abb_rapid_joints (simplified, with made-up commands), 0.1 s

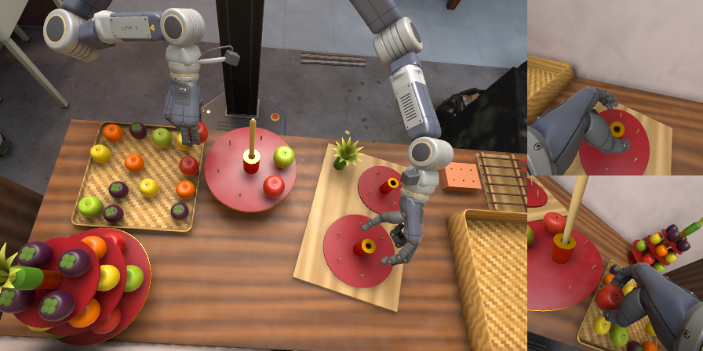R joints 30 57 -84 113 24 -98 71, 451 -61 163, 0 -1 -100, 100 -4 0, 45, tips 15 16 124, 24 76 126, 6 76 125, -10 42 56, -22 42 51. L joints 52 60 -64 47 78 -39 20, 695 398 122, 33 -55 -77, -86 -51 0, 70, tips 15 -4 125, 24 -89 126, 7 -89 125, -10 -41 66, -22 -39 60. Torso joints 616. Base. Camera 820 94 809, -37 3 -93, -6 100 6
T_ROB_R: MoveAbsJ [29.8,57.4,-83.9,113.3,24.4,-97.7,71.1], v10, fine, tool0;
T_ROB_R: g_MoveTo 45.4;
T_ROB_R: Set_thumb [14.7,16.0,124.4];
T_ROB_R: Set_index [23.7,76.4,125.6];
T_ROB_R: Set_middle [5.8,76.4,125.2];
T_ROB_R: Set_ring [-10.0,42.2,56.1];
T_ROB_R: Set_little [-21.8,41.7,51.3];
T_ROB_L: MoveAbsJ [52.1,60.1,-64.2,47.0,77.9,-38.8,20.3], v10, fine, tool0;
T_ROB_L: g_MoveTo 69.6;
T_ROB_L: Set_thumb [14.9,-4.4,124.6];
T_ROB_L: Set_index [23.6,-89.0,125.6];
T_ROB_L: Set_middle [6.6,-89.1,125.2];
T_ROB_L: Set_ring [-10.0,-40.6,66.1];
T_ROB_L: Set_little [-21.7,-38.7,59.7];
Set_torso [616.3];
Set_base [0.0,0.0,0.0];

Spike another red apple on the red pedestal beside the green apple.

T_ROB_R: MoveAbsJ [21.4,58.7,-82.5,111.9,25.6,-97.4,71.2], v400, fine, tool0;
T_ROB_R: g_MoveTo 30.9;
T_ROB_R: Set_thumb [17.4,43.3,118.3];
T_ROB_R: Set_index [22.1,62.4,123.2];
T_ROB_R: Set_middle [5.7,60.9,121.0];
T_ROB_R: Set_ring [-10.4,41.8,56.5];
T_ROB_R: Set_little [-21.1,40.9,52.0];
T_ROB_L: g_MoveTo 69.4;
T_ROB_L: Set_thumb [15.0,-3.8,124.7];
T_ROB_L: Set_index [23.4,-88.7,125.5];
T_ROB_L: Set_middle [6.5,-88.7,125.2];
T_ROB_L: Set_ring [-10.1,-40.5,65.7];
T_ROB_L: Set_little [-21.4,-38.6,59.7];
